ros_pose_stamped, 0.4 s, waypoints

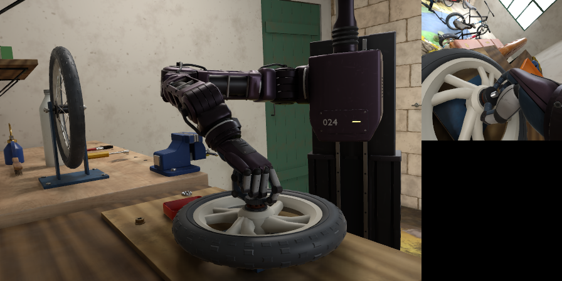R 504 -94 91, 0 -1 -100, 24 97 -1, 18, tips 14 18 91, 14 60 92, 6 37 53, -8 35 47, -18 35 42. Base. Camera 1036 119 278, -87 -48 -12, -48 88 -6
pose: {position: {x: 0.5042, y: -0.0944, z: 0.0908}, orientation: {x: -0.123, y: -0.992, z: 0.003, w: 0.002}}
gripper: {position: 0.0183}
thumb: {thumb_x: 0.0136, thumb_y: 0.0177, thumb_z: 0.0907}
index: {index_x: 0.0139, index_y: 0.0598, index_z: 0.0916}
middle: {middle_x: 0.0056, middle_y: 0.0374, middle_z: 0.0529}
ring: {ring_x: -0.0080, ring_y: 0.0352, ring_z: 0.0474}
little: {little_x: -0.0181, little_y: 0.0350, little_z: 0.0424}
base: {forward: 0.0000, left: 0.0000, turn_left: 0.000}

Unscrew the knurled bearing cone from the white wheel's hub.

pose: {position: {x: 0.5028, y: -0.0934, z: 0.0902}, orientation: {x: 0.234, y: -0.972, z: 0.001, w: 0.002}}
gripper: {position: 0.0030}
thumb: {thumb_x: 0.0141, thumb_y: 0.0253, thumb_z: 0.0885}
index: {index_x: 0.0153, index_y: 0.0501, index_z: 0.0884}
middle: {middle_x: 0.0056, middle_y: 0.0374, middle_z: 0.0528}
ring: {ring_x: -0.0081, ring_y: 0.0345, ring_z: 0.0482}
little: {little_x: -0.0179, little_y: 0.0351, little_z: 0.0423}
base: {forward: 0.0001, left: -0.0002, turn_left: 0.000}
